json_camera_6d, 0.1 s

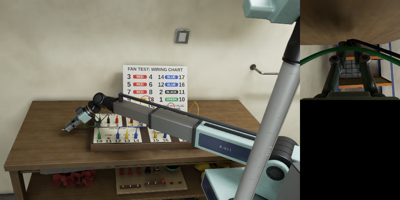R -427 143 1372, -78 61 12, 26 49 -83, 14. Base. Camera 884, 9 -87 -49
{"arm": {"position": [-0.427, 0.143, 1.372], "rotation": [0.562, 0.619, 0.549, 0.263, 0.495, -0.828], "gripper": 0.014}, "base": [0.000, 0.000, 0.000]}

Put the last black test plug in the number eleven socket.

{"arm": {"position": [-0.400, 0.089, 1.345], "rotation": [0.643, 0.486, 0.591, 0.363, 0.486, -0.795], "gripper": 0.000}, "base": [0.000, 0.000, 0.000]}
